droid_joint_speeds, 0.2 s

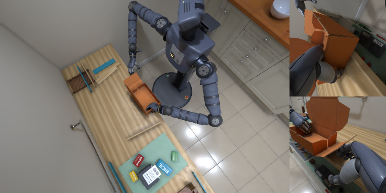R joints 59 84 -104 125 31 4 66, 365 -195 859, -3 62 -79, 90 36 24, 60, tips 15 9 125, 21 84 125, 4 84 125, -12 85 122, -28 87 109. L joints 43 61 -70 115 70 -35 -64, 469 165 820, 56 -3 -83, 15 99 7, 3, tips 16 -36 123, 20 -56 124, 4 -54 124, -12 -51 121, -27 -52 109. Torso joints 688. Base. Camera 610 376 1995, -14 -28 -95, -82 58 -5

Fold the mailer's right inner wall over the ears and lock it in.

[1.29, -0.12, -1.23, -0.05, -0.90, 0.07, 0.97, 0.37, 0.000, 0.000, 0.000, -0.001, 0.001, 0.005, 0.000, 0.000, 0.000, 0.000, 0.000, 0.000, 0.000, 0.000, 0.000, 0.00, 0.00, 0.00, 0.00, 0.01, 0.00, -0.01, 1.00, 0.000, 0.000, 0.000, 0.000, 0.000, 0.000, 0.000, 0.000, 0.000, 0.000, 0.000, 0.000, 0.000, 0.000, 0.000, 0.000, 0.000, 0.000, 0.00]
